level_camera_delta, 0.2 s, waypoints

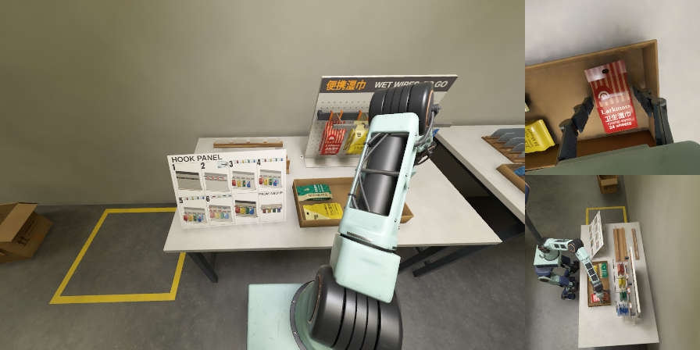R 505 676 483, 0 100 3, 99 -1 12, 89. Base. Camera 715, 0 75 66, 100 0 0

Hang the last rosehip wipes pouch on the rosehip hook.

R500506500500500500500
